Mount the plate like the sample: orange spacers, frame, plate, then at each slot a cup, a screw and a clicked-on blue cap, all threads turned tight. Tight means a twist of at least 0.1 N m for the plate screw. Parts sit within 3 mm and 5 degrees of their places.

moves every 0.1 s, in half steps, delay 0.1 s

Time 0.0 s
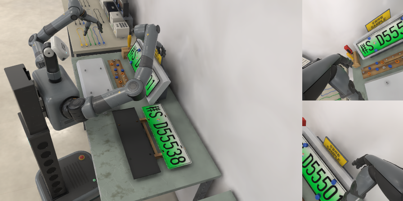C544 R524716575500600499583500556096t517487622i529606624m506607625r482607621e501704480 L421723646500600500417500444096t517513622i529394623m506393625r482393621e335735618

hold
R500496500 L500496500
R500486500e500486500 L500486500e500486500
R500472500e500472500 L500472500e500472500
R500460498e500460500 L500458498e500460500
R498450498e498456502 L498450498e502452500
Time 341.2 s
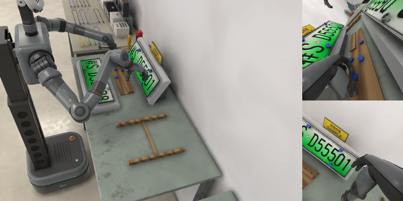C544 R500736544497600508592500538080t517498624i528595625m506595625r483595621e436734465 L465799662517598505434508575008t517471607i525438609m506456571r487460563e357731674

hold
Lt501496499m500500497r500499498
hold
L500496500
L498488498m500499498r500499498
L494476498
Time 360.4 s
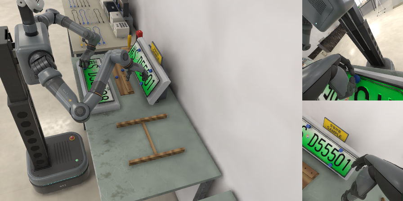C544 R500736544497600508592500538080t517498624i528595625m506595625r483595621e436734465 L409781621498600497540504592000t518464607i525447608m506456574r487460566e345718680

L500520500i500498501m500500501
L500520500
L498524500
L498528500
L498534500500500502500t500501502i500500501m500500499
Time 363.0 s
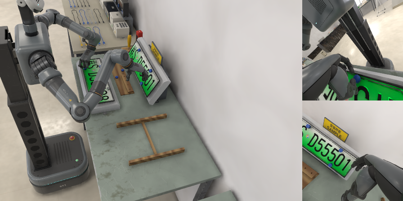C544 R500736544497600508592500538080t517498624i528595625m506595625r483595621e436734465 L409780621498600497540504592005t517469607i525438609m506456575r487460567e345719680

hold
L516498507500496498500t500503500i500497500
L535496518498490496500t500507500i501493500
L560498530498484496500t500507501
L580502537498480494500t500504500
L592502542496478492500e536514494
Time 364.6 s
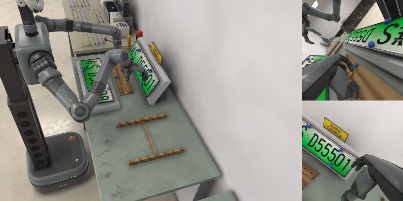C544 R500736544497600508592500538080t517498624i528595625m506595625r483595621e436734465 L465785646516599493495508600015t517476607i526431609m506456575r487460567e373729671

L516528507
L506512502502500498500
hold
hold
hold
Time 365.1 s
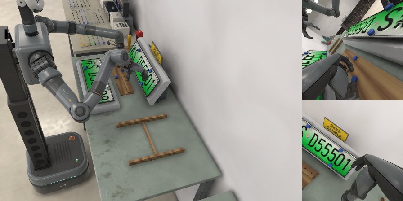C544 R500736544497600508592500538080t517498624i528595625m506595625r483595621e436734465 L469791648517598493494508600015t517476607i526431609m506456575r487460567e377730668

hold
L510508493
L519516485
L525520481
L525518483
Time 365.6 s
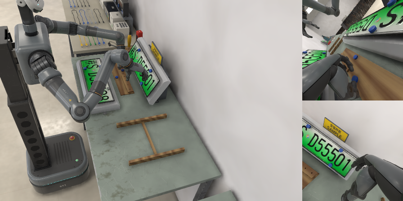C544 R500736544497600508592500538080t517498624i528595625m506595625r483595621e436734465 L472794646517598493494508599015t517476607i526431609m506456575r487460567e380731666

L517518489
L506516496
L502512500
L502510500
L502508500
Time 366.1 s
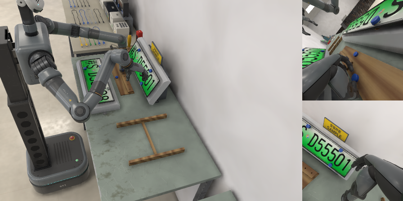C544 R500736544497600508592500538080t517498624i528595625m506595625r483595621e436734465 L475798644517598493494508599015t517476607i526431609m506456575r487460567e384733662

hold
hold
Lt500497500i500503500
Lt500492500i499508500
Lt500499500i500501500
Lt500498499i500502499m500500498r500500498
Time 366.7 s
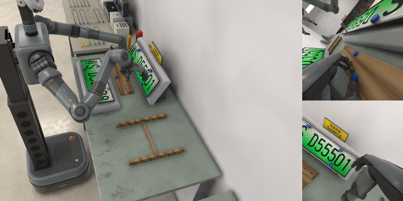C544 R500736544497600508592500538080t517498624i528595625m506595625r483595621e436734465 L475799644517598494494508599011t517473607i526435609m506456575r487460567e384733662

Lt500503499i500502499m500501500r500500499
Lt500499500i499505499m500500498r500500498
Lt500499500m500500497r500500497
Lt500499501i500500501m500500501r500500501
Lt500499500i500501500m500500502
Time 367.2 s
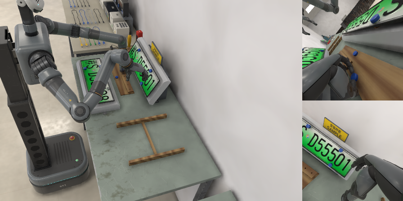C544 R500736544497600508592500538080t517498624i528595625m506595625r483595621e436734465 L475799644517598494494508599008t517473607i525438608m506456573r487460565e384733662

L500500500t501498499i500503499m500500499r500500499
Lm500500497
Lt501496499i500504498m500500497r500500497
Lt500497499m500500497r500500497
Lm500500497
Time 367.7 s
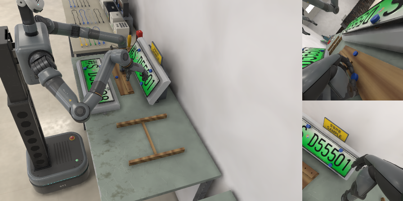C544 R500736544497600508592500538080t517498624i528595625m506595625r483595621e436734465 L475799644517598494494508600008t517472607i525438609m506456571r487460563e384733662

Lm500500497r500500497
hold
Lm500500497r500499498
L498496500
L496488500
L492478498
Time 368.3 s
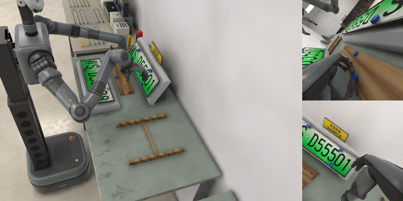C544 R500736544497600508592500538080t517498624i528595625m506595625r483595621e436734465 L475799644517598494494508600008t517472607i525438609m506456566r487459559e384733662

L484470495
L477462491
L471452488
L467438482e460476534
L460424474
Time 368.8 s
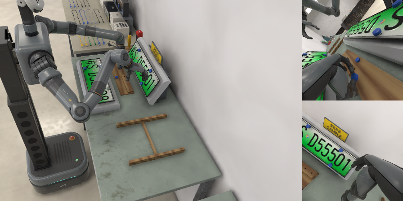C544 R500736544497600508592500538080t517498624i528595625m506595625r483595621e436734465 L470789642517598494494507600008t517472608i525438609m506456565r487459559e377731667

L461430454
L470452426498500502500
L480476405498498502500
L486492397
L490498395498498500500
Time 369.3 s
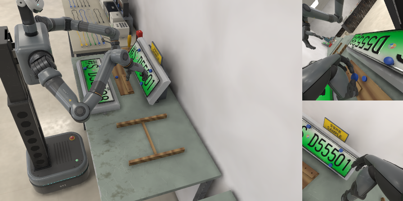C544 R500736544497600508592500538080t517498624i528595625m506595625r483595621e436734465 L462775627517598494493507599008t517472608i525438609m506456565r487459559e370727673

L492500395
L490500395e523512483
L488500395500498500500e527510482
L488500395
L490498395
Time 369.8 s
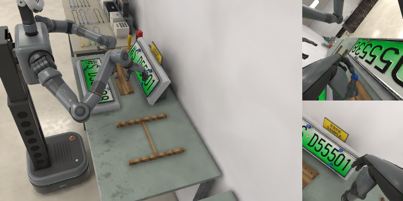C544 R500736544497600508592500538080t517498624i528595625m506595625r483595621e436734465 L459775598516598494491507599008t517472608i525438609m506456565r487459559e375731669

L492498403498498498500
L491500415
L492500435
L495498458
L497500478
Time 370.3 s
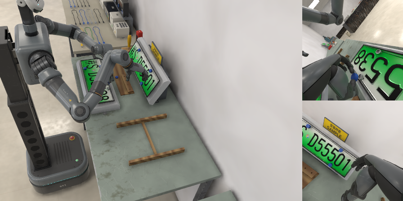C544 R500736544497600508592500538080t517498624i528595625m506595625r483595621e436734465 L457775574517598495490507599008t517472608i525438609m506456565r487459559e384735661

hold
hold
hold
hold
hold
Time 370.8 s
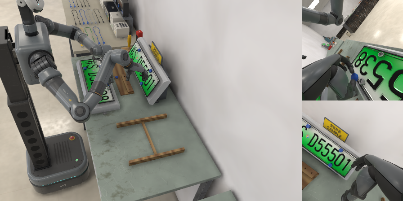C544 R500736544497600508592500538080t517498624i528595625m506595625r483595621e436734465 L457775571517598494490508599008t517472608i525438609m506456565r487459559e385736659

L500514502502500500500
L500530504
L500534504502500498500
L500528502
L500518500502500498500
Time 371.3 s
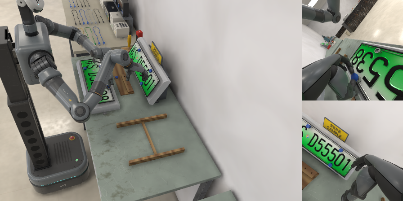C544 R500736544497600508592500538080t517498624i528595625m506595625r483595621e436734465 L457780572517598496490506599008t517472608i525438609m506456565r487459559e384738659

L502510498
L502508498
L500508500
hold
hold
